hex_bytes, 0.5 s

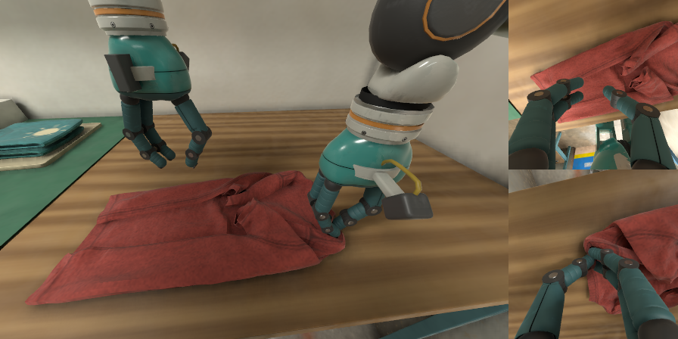R 121 218 156, 0 100 0, -100 0 2, 0, tips 0 -7 146, 12 1 147, -12 4 148. L -119 142 221, 0 100 -1, 98 0 -22, 28, tips 0 23 145, 12 -22 147, -12 -22 146. Base. Head 14 37. Camera 253, 0 61 80, 100 0 0

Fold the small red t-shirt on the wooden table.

7FE7FE84E800800800FFF8008008008008008008008008007C6B5F8F98167F8AA3C6C800800800800800800800800800800800800800800
